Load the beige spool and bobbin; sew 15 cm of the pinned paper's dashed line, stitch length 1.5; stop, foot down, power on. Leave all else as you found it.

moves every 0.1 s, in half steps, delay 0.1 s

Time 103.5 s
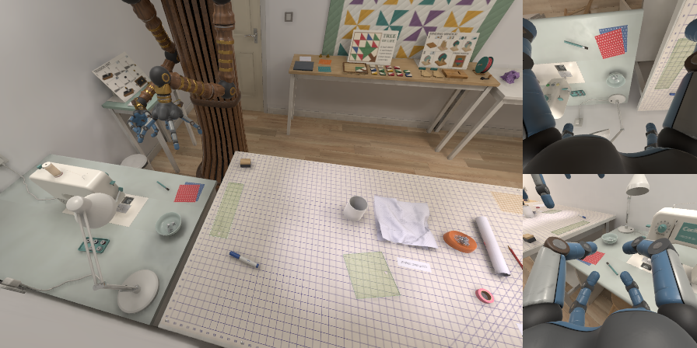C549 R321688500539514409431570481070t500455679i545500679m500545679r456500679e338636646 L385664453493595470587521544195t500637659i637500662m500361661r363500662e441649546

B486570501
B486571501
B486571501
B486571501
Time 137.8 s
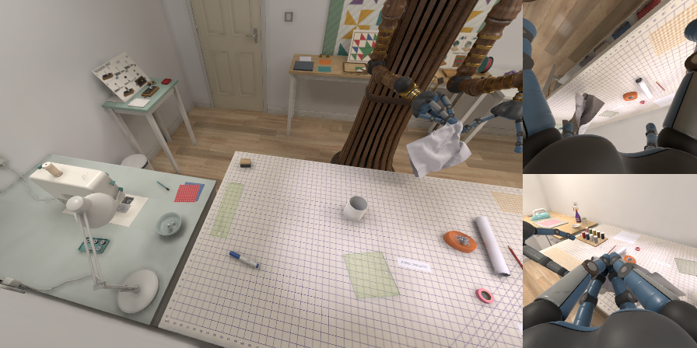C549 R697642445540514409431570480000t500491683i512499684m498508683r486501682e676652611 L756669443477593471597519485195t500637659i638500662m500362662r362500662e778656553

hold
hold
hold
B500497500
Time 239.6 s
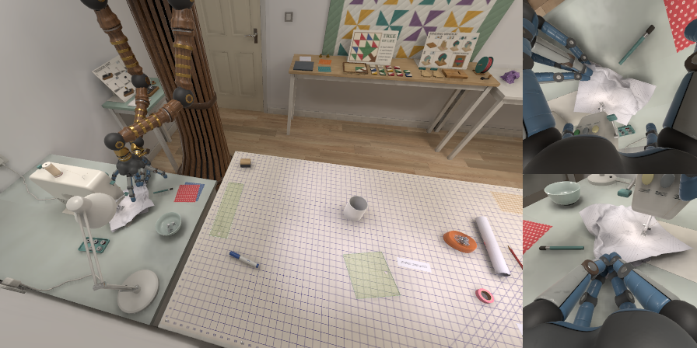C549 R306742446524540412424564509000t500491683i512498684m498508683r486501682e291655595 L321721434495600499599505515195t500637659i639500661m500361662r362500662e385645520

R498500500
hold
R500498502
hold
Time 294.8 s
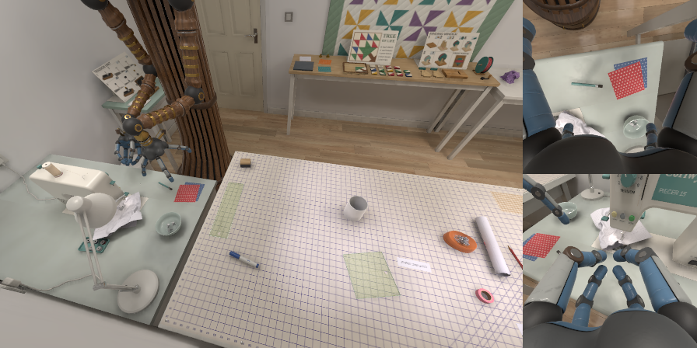C549 R294715465517541410425565515024t500478679i522500679m500522678r479500679e301649624 L359709453519598509588479542195t500637659i638500662m500362662r362500662e394652539

hold
hold
hold
hold
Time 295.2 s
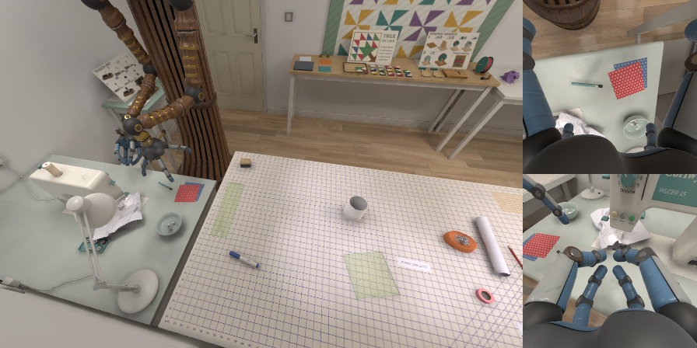C549 R294715465517541410425565515024t500478679i522500679m500522678r479500679e301649624 L359709453519598509588479542195t500637659i638500662m500362662r362500662e394652539

hold
hold
hold
hold
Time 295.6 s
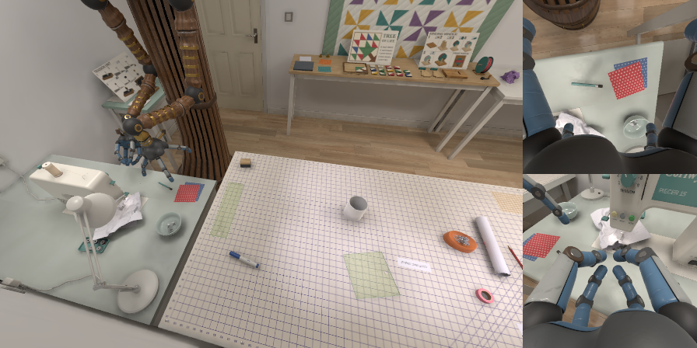C549 R294715465517541410425565515024t500478679i522500679m500522678r479500679e301649624 L359709453519598509588479542195t500637659i638500662m500362662r362500662e394652539

hold
hold
hold
hold
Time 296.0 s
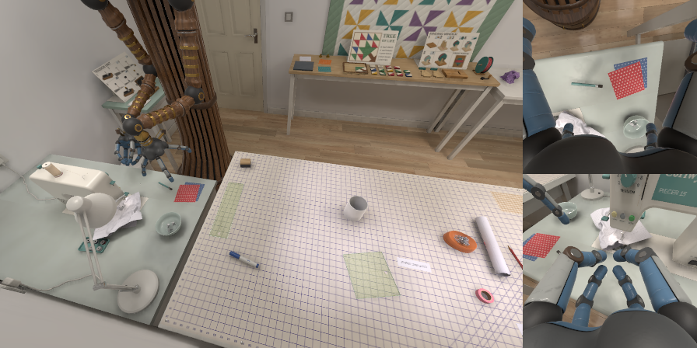C549 R294715465517541410425565515024t500478679i522500679m500522678r479500679e301649624 L359709453519598509588479542195t500637659i638500662m500362662r362500662e394652539

hold
hold
hold
hold
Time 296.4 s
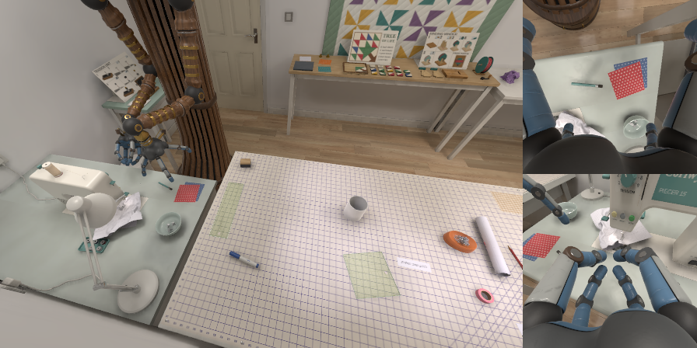C549 R294715465517541410425565515024t500478679i522500679m500522678r479500679e301649624 L359709453519598509588479542195t500637659i638500662m500362662r362500662e394652539

hold
hold
hold
hold
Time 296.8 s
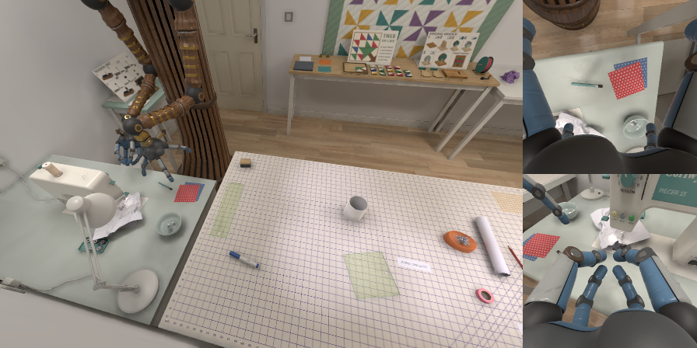C549 R294715465517541410425565515024t500478679i522500679m500522678r479500679e301649624 L359709453519598509588479542195t500637659i638500662m500362662r362500662e394652539

hold
hold
hold
hold
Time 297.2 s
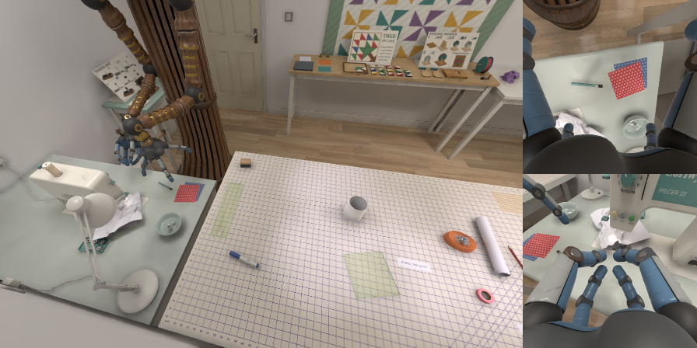C549 R294715465517541410425565515024t500478679i522500679m500522678r479500679e301649624 L359709453519598509588479542195t500637659i638500662m500362662r362500662e394652539

hold
hold
hold
hold
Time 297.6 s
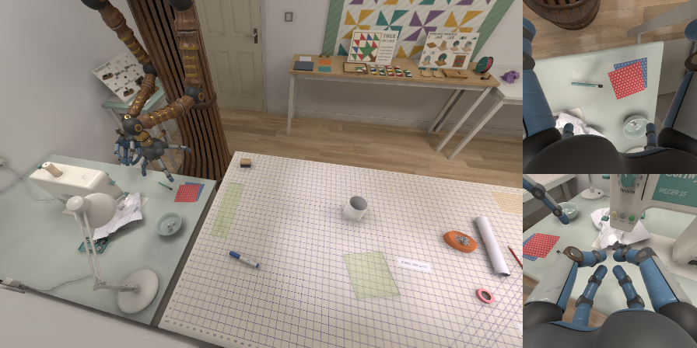C549 R294715465517541410425565515024t500478679i522500679m500522678r479500679e301649624 L359709453519598509588479542195t500637659i638500662m500362662r362500662e394652539

hold
hold
hold
hold
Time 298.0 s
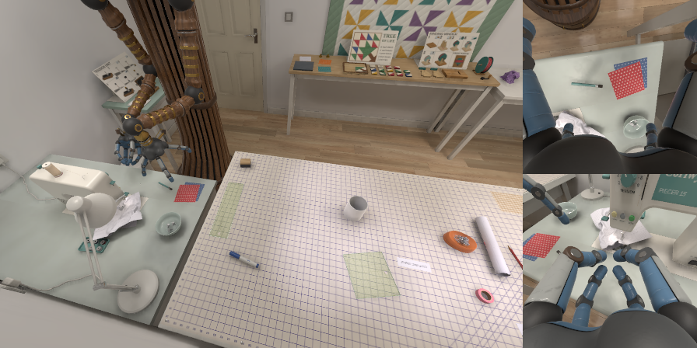C549 R294715465517541410425565515024t500478679i522500679m500522678r479500679e301649624 L359709453519598509588479542195t500637659i638500662m500362662r362500662e394652539

hold
hold
hold
hold
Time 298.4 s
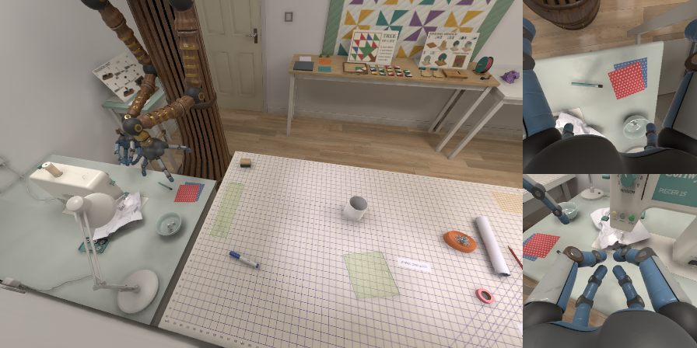C549 R294715465517541410425565515024t500478679i522500679m500522678r479500679e301649624 L359709453519598509588479542195t500637659i638500662m500362662r362500662e394652539

hold
hold
hold
hold
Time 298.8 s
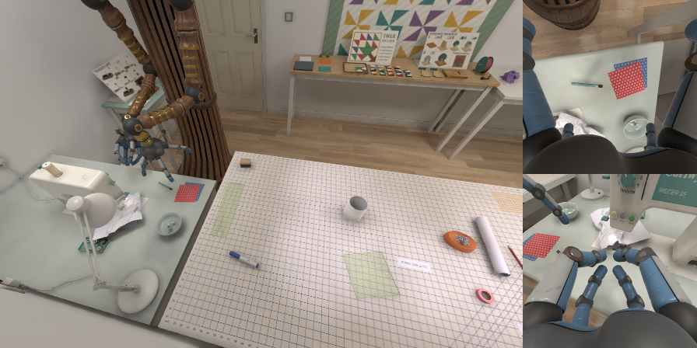C549 R294715465517541410425565515024t500478679i522500679m500522678r479500679e301649624 L359709453519598509588479542195t500637659i638500662m500362662r362500662e394652539

hold
hold
hold
hold
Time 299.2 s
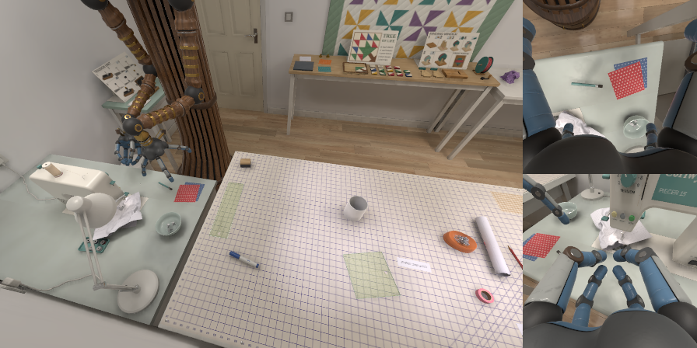C549 R294715465517541410425565515024t500478679i522500679m500522678r479500679e301649624 L359709453519598509588479542195t500637659i638500662m500362662r362500662e394652539

hold
hold
hold
hold
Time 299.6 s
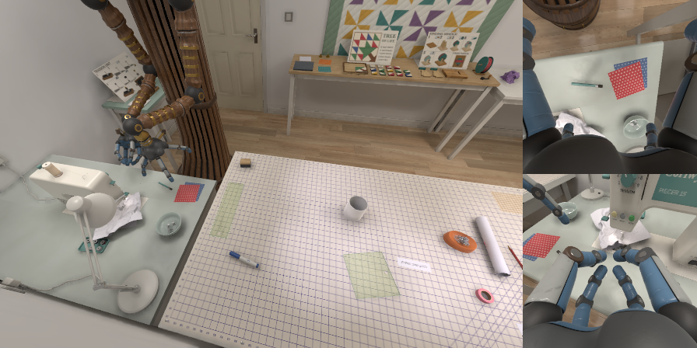C549 R294715465517541410425565515024t500478679i522500679m500522678r479500679e301649624 L359709453519598509588479542195t500637659i638500662m500362662r362500662e394652539

hold
hold
hold
hold
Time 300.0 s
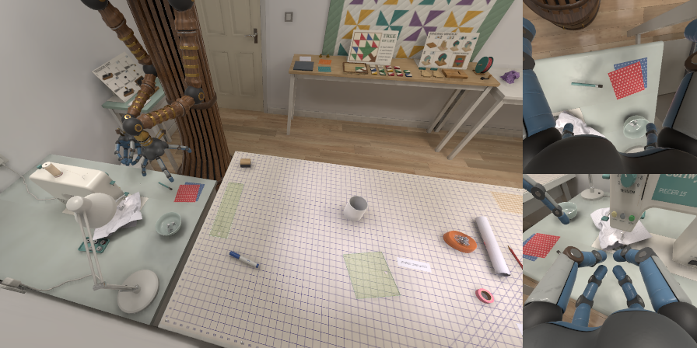C549 R294715465517541410425565515024t500478679i522500679m500522678r479500679e301649624 L359709453519598509588479542195t500637659i638500662m500362662r362500662e394652539

hold
hold
hold
hold
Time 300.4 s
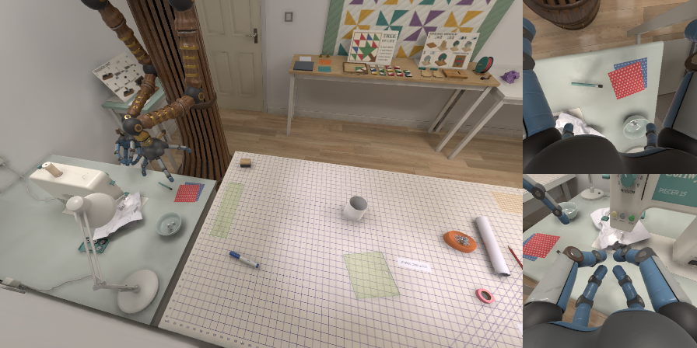C549 R294715465517541410425565515024t500478679i522500679m500522678r479500679e301649624 L359709453519598509588479542195t500637659i638500662m500362662r362500662e394652539

hold
hold
hold
hold
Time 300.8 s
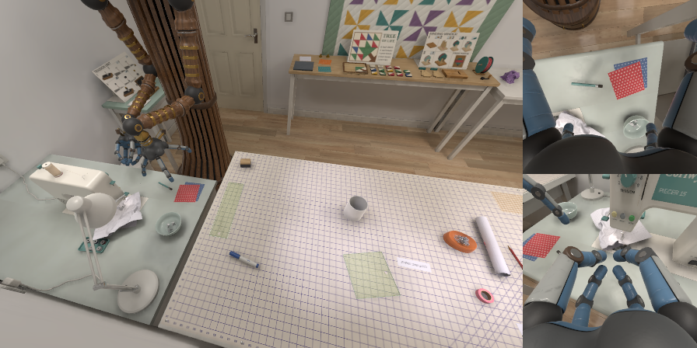C549 R294715465517541410425565515024t500478679i522500679m500522678r479500679e301649624 L359709453519598509588479542195t500637659i638500662m500362662r362500662e394652539

hold
hold
hold
hold
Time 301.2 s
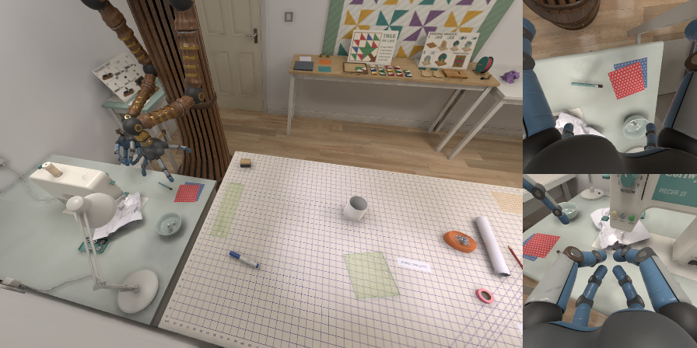C549 R294715465517541410425565515024t500478679i522500679m500522678r479500679e301649624 L359709453519598509588479542195t500637659i638500662m500362662r362500662e394652539

hold
hold
hold
hold
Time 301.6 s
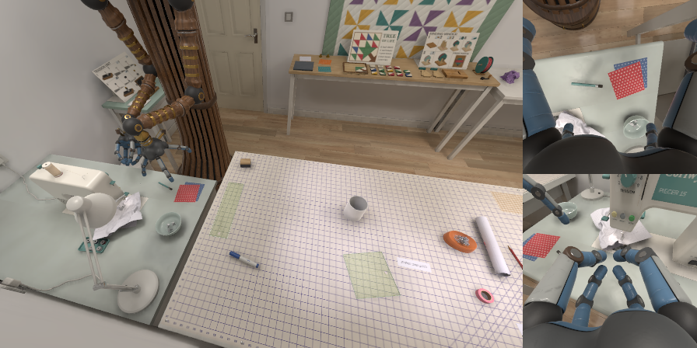C549 R294715465517541410425565515024t500478679i522500679m500522678r479500679e301649624 L359709453519598509588479542195t500637659i638500662m500362662r362500662e394652539

hold
hold
hold
hold
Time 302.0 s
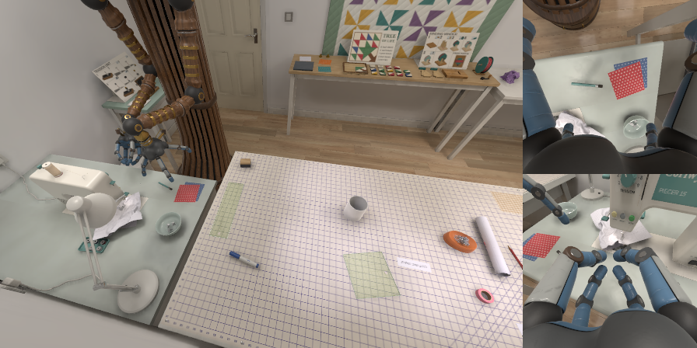C549 R294715465517541410425565515024t500478679i522500679m500522678r479500679e301649624 L359709453519598509588479542195t500637659i638500662m500362662r362500662e394652539

hold
hold
hold
hold
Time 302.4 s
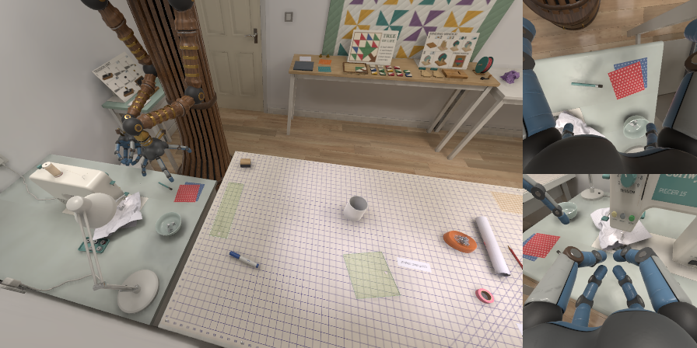C549 R294715465517541410425565515024t500478679i522500679m500522678r479500679e301649624 L359709453519598509588479542195t500637659i638500662m500362662r362500662e394652539

hold
hold
hold
hold
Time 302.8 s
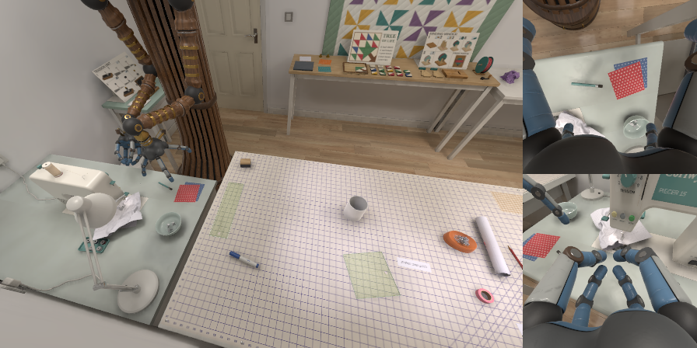C549 R294715465517541410425565515024t500478679i522500679m500522678r479500679e301649624 L359709453519598509588479542195t500637659i638500662m500362662r362500662e394652539

done
